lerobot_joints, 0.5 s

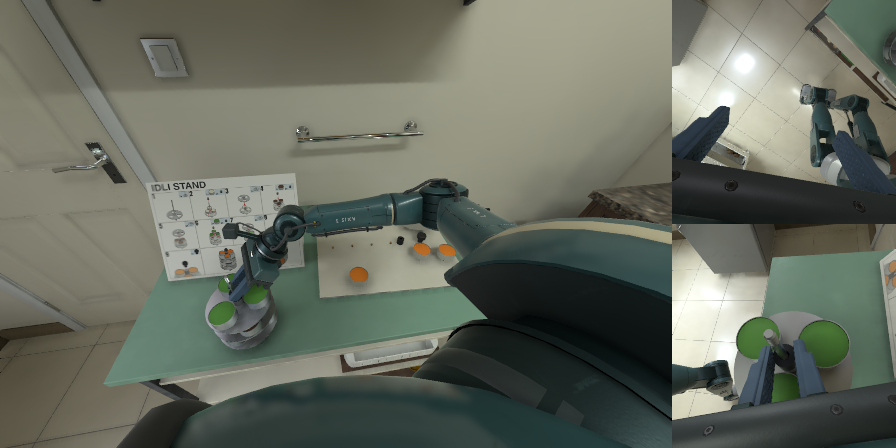R joints 65 41 -83 103 -91 43 -27, 456 -19 155, 12 70 -70, 98 -17 0, 22. L joints 22 135 0 107 138 -100 12, 277 401 502, 0 0 -100, 0 -100 0, 110. Torso joints 421. Base. Head -34 41. Camera 99 -47 597, 62 -42 -66, -56 -83 0
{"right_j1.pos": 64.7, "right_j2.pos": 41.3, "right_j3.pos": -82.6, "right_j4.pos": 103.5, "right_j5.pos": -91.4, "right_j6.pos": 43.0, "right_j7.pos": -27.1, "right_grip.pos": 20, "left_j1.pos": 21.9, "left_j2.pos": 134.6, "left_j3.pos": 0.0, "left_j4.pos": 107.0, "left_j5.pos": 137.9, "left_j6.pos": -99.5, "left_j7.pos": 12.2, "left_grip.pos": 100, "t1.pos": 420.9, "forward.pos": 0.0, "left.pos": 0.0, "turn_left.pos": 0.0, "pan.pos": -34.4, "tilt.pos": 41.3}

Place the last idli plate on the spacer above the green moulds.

{"right_j1.pos": 64.8, "right_j2.pos": 42.1, "right_j3.pos": -82.3, "right_j4.pos": 104.0, "right_j5.pos": -90.8, "right_j6.pos": 43.2, "right_j7.pos": -27.6, "right_grip.pos": 30, "left_j1.pos": 21.9, "left_j2.pos": 134.6, "left_j3.pos": 0.0, "left_j4.pos": 107.0, "left_j5.pos": 137.9, "left_j6.pos": -99.5, "left_j7.pos": 12.2, "left_grip.pos": 100, "t1.pos": 420.9, "forward.pos": 0.0, "left.pos": 0.0, "turn_left.pos": 0.0, "pan.pos": -34.3, "tilt.pos": 41.3}
